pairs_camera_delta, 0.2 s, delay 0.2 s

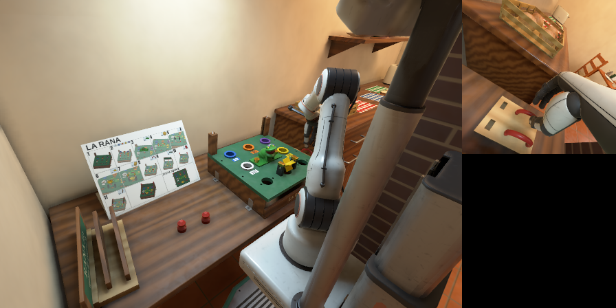R 443 -57 1288, -6 84 53, 79 -29 54, 30, tips 22 41 177, 34 92 178, 9 92 178, -14 57 94, -30 56 84. Base. Camera 705, 5 -85 -52

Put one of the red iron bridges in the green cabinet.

position x=-1 y=+1 z=+0 grip=+1 thumb thumb_x=+0 thumb_y=+0 thumb_z=+0 index index_x=+0 index_y=+0 index_z=+0 middle middle_x=+0 middle_y=+0 middle_z=+0 ring ring_x=+0 ring_y=+0 ring_z=+0 little little_x=+0 little_y=+0 little_z=+0 | base forward=+0 left=+0 turn_left=+0.0
